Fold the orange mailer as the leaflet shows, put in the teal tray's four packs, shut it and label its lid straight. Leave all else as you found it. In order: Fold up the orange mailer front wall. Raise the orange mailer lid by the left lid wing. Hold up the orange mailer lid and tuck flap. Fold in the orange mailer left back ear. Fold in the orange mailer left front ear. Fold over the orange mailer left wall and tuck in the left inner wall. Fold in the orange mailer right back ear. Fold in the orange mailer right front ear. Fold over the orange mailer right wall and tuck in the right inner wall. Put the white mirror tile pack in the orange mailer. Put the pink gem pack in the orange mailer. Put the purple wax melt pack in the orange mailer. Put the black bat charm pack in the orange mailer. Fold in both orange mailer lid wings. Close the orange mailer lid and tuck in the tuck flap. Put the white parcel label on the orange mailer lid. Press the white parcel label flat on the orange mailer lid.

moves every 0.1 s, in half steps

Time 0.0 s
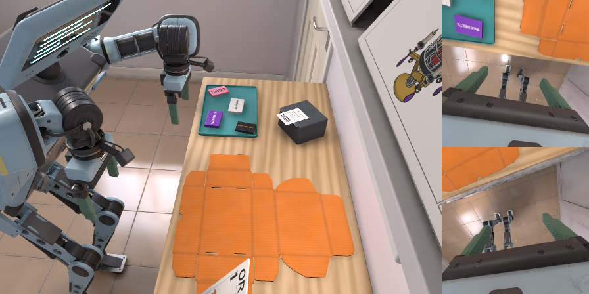C542 R437652378499600500483500401110e373598337 L472662468499600500483500401110e465636538

hold
R500496500 L500496500
R500486500e495482504 L500486500e500498496
R498474501e493466508 L500472500e501490493
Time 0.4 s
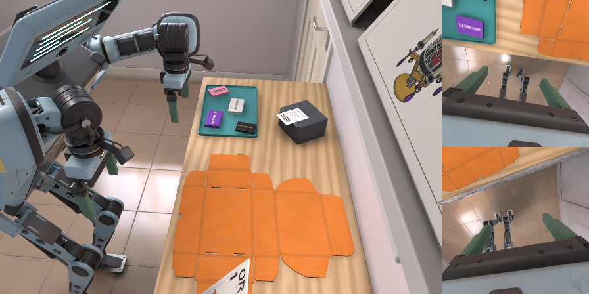C542 R437651378499600500483500401110e372596338 L472660468499600501483501401110e465636537

R498462501499500498500e491456509 L500462500499500498500e497478495
R500452500e491452509 L498454501e497468493
R500446500e492450511 L498446501e495460494
R500454500e494452510 L500452500e493460494
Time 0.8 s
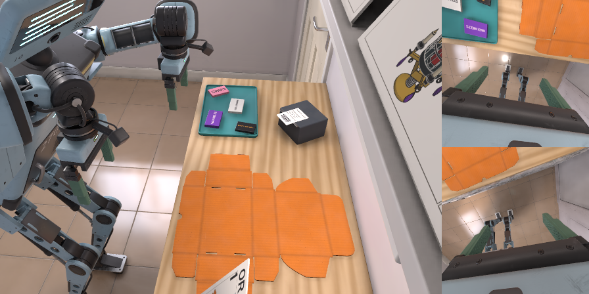C542 R437639378500600500483500401110e370586340 L471648468500600500483500401110e464629536

R500460500e494456507 L500458500e494460496
R500462500e495458504 L499462498e493462499
R498460501e494456505 L499460498499500498500e493460499
R498460501499500498500e492454506 L500460500e491460500
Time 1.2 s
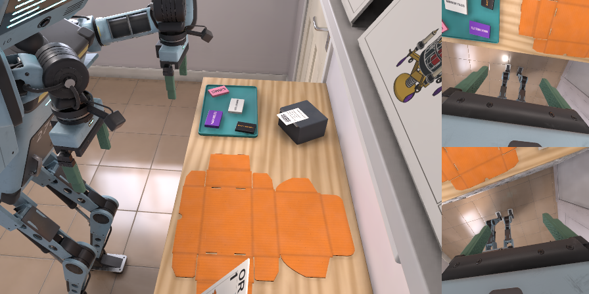C542 R437632378500600500483500401110e369576342 L471641468501600500483500401110e462620535

R500458500e492454506 L498458501e491458500
R500460500e494454505 L498460501e490458498
R500462500e494452505 L500460500e488458499
R500458500e493450508 L500458500e486454498
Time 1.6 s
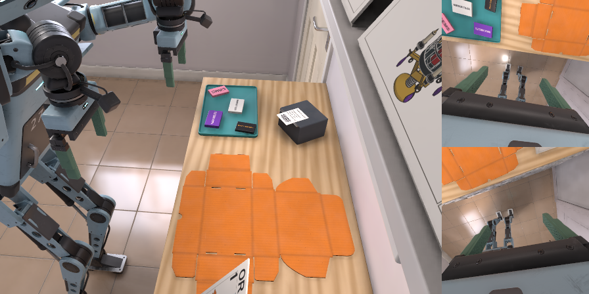C542 R437621378501600499483500401110e368566343 L471630468501600500483500401110e460611535

R498458501e493450508 L500458500e484454499
R498460501e493450508 L500462500e482456500
R500460500e494448510 L500462500e479454499
R502464499e494448512 L500464500e478454500
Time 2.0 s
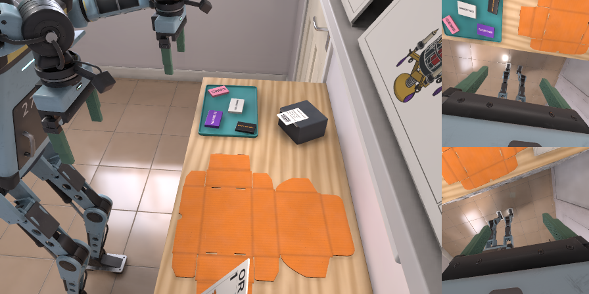C542 R436612378501600499483500401110e367555345 L471621468501600500483500401110e456601535

R504474500e498452514 L502472499e475458499
R504486500501500502500e503464512 L504488500501500502500e477472498
R504500500502500504500 L504502500
R504506498 L504508498501500502500
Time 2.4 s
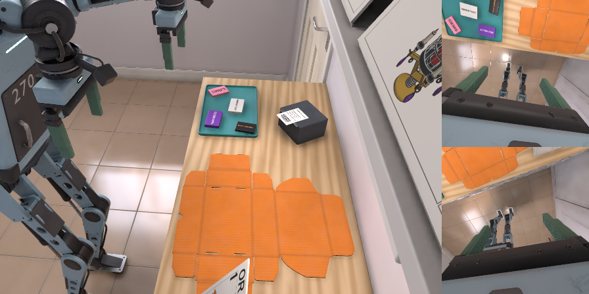C542 R437611378499600500483500401110e368547348 L472620468499600501483500401110e452594535

hold
hold
hold
hold
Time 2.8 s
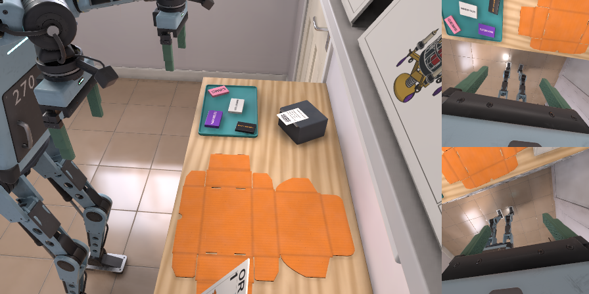C542 R437610378499600500483500401110e368547348 L472619468499600501483500401110e452595535

B503496502
B510489507
B517481512
B523475516
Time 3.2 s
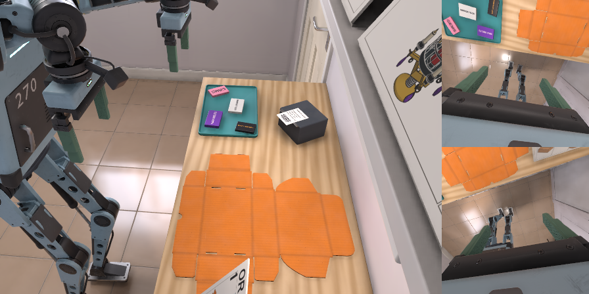C542 R442610375499600500485500401110e373547343 L474619466500600500485500401110e454595532

B525473517
B522475516
B517481512
B510489507
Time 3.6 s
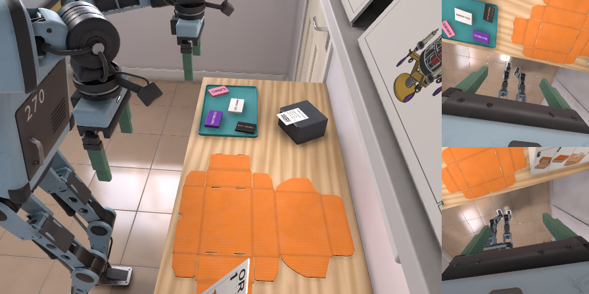C542 R455611366499600500490500401110e387547332 L483619457499600501490501401110e459595524

hold
hold
hold
hold
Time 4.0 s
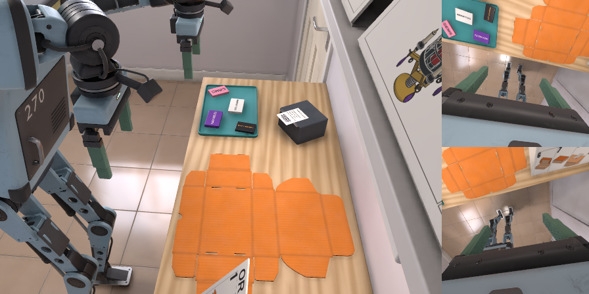C542 R455610367499600500490500400110e388547331 L483619459499600500490500400110e459595524

hold
hold
R499498498
R496496491
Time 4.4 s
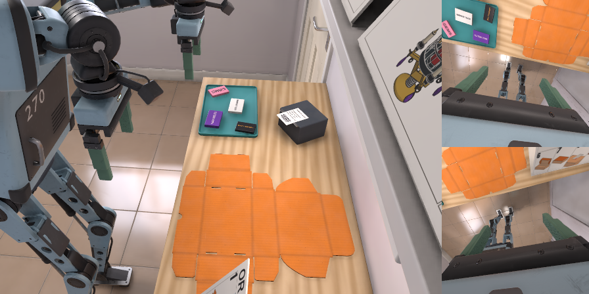C542 R455610366499600500490500400110e388547331 L483619458499600501490500400110e459595524

R498496477501502497500
R497496465500504496500
R493496454500504494500e468510478
R489496444502504493500e459514473
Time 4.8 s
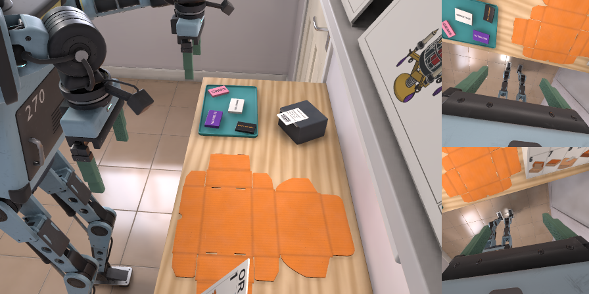C542 R454609357503600501488501401110e383549327 L483619458499600500490500400110e459595524

R486498437502504493500e455522466
R483502429502504493500e453530462
R479508424503502490500e448540460
R476516423503502492500e446548456
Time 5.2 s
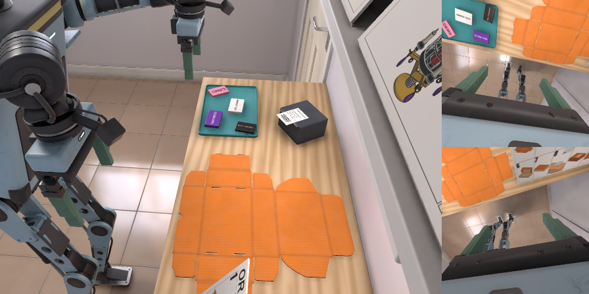C542 R449611342509600503486504401110e372556319 L483620458499600500490500400110e459595524

R473524427503502492500e451556457
R474532433505498491500e452564459
R477546440508496493500e459576460
R481554452509492494500
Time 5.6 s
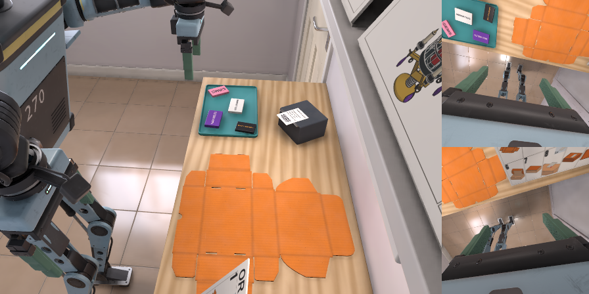C542 R444620328515599509488511401110e362571309 L483620458499600500490500400110e459595524

R487560466509488494500
R495566481509484494500
R505570496508480493500e503600475
R514572514506474493500e518604480
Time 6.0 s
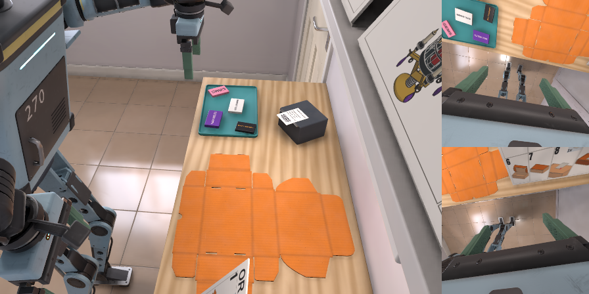C542 R443633325517597517500517401110e359592303 L483619458499600500490500400110e459595524

R524572529503468492500e532596488
R535572544501462491500e543594496
R542566557498456490500e556586502
R547558570496452489500e566576509
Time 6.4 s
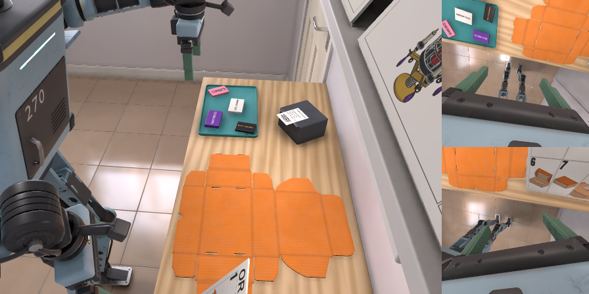C542 R452650336517596524534517408110e368613301 L483620458499600501490501400110e459595523

R549548575492448486500e568566514
R549542582488444485500e574554520
R547538582485442484500e576542524
R545524581485444482500e572528525
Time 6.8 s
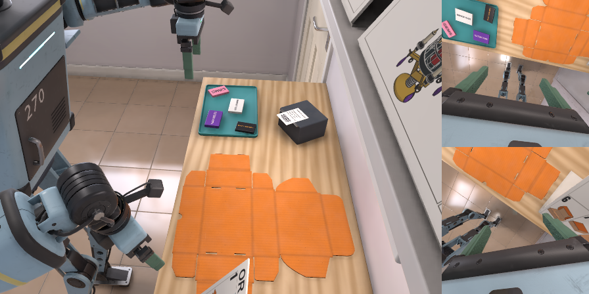C542 R463658354518596523571503430110e385625306 L483619458500600501490500400110e459595524

R539520579483446483500e570520526
R535512574481448484500e567512528
R531506569481452484500e560506528
R527504563483458485500e553502526
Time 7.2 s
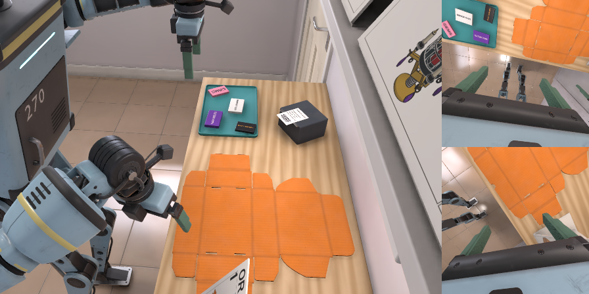C542 R470661370522596517592486463110e400628312 L483619458500600501490500400110e459595523

R522504556485464489500e548500524
R518500547485468489500e541496523
R515498537487474490500e531494518
R511498528491480493500e523496515
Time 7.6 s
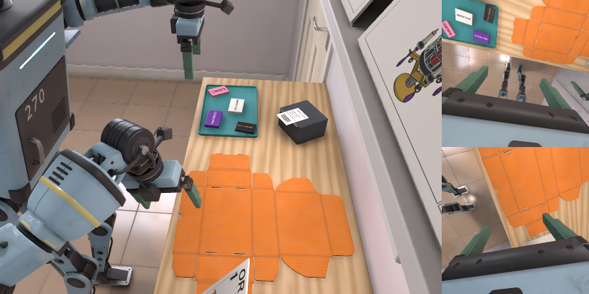C542 R474661380526596512596476487110e409627317 L483619458499600501490500400110e459595523

R506500521494486496500e517498511
R504498511497492497500
hold
hold
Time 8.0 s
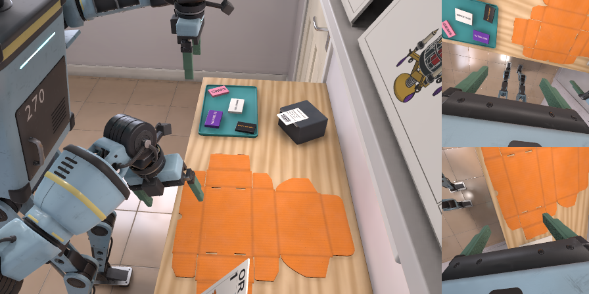C542 R475661382527596511596474492110e411627318 L483619458499600501490500400110e459595523

hold
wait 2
L499502496498500501500
L494504491495498504500
L489504487492496507500e501502502
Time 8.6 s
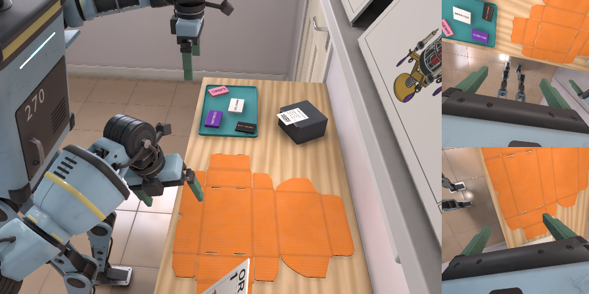C542 R475661382527596511596474492110e411627318 L483619457499600499490499400110e459595523

L485506482490494508500e500498504
L480506478487494510500e500500504
L476504471484492513500e500504504
L472506466483490517500e500504504
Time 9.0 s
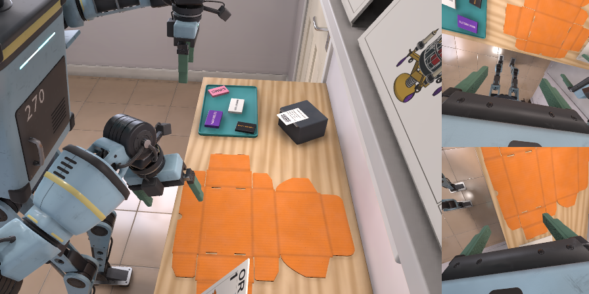C542 R475660382527596511596474492110e411627318 L478621452491599489496489401110e459596524

L466504464480488521500e500506506
L461500460477486524500e499506509
L457496457477482528500e499506509
L454490454477480535500e498506507
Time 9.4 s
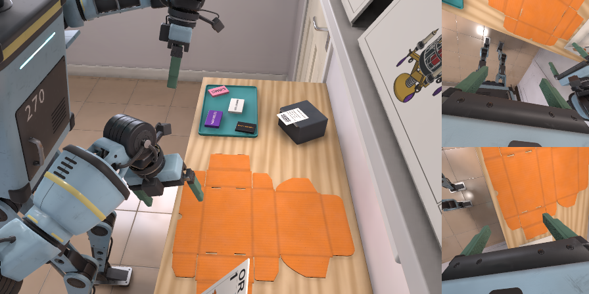C542 R475660382527596511596474492110e411627318 L470621443476593472511474404110e459597526

L451484451477476539500e499508509
L450474449476474544500e500508511
L452468450477472550500e500512511
L455458451479468556500e498510511
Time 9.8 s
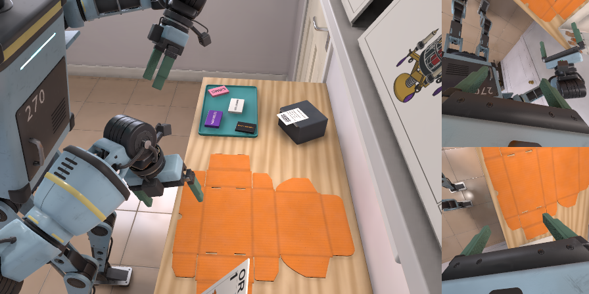C542 R475661382527596512596474492110e411627318 L461617433458578453535466413110e459599528

L460448451481466561500e497510514
L467444455483464567500e499512513
L479438457485464572500e497514514
L491432461487462578500e497512514
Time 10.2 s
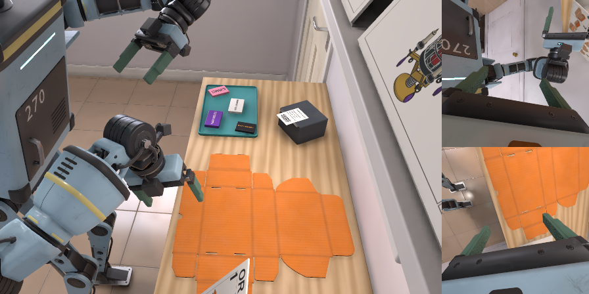C542 R475661382527596512596474492110e411627318 L452604422443541429573485433110e458600531

L507430463492462583500e497512514
L524436467496462589500e499516513
L540442471498462593500e497514514
L556452478501462596500e496514517
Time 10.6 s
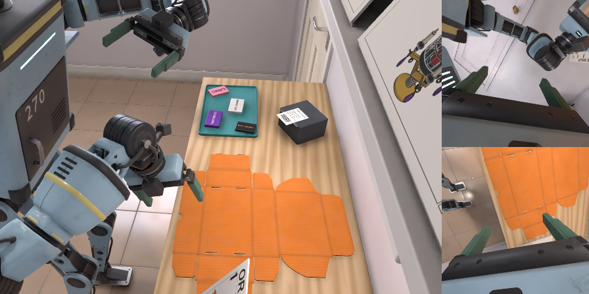C542 R475661382527596512596474492110e411627318 L455591415450507414584530454110e457603533

L571466483503464602500e495514515
L582486490505464606500e495514515
L590506495507464607500e496514517
L594528500509466606500e495514515
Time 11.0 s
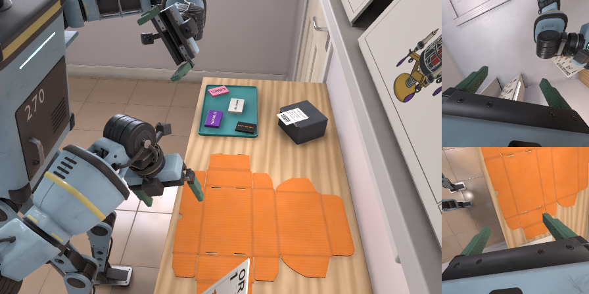C542 R475660382527596512596474492110e411627318 L472585412481482403547585476110e456605537

R500500500 L595550506510466608500e495514515
L587568513510466608500
L575594516514464606500
L560600515517464594500
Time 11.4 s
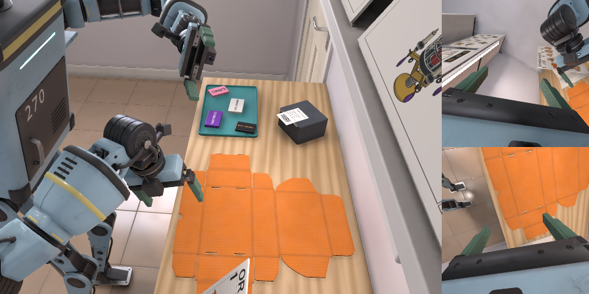C542 R475661382527596511596474492110e411627318 L493600414524494403463592486110e455608540

L541600512522466577500e501504497
L526590505526470556500e505504485
L512576497533476534500e509498475
L503560490537482518500e512490465
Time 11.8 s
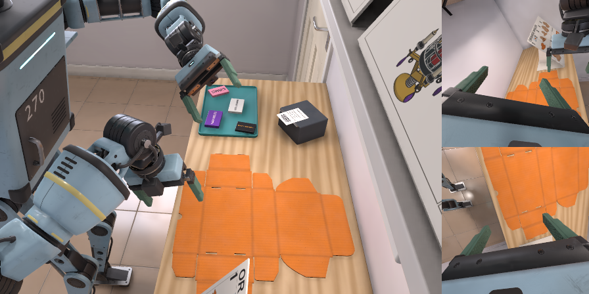C542 R475661382527596511596474492110e411627318 L499620415541527413429570488110e456608537

L497548488541488506500e514488458
L493536488542492498500e512486454
L489532489542496497500e510488453
L487530494540498497500e509488456
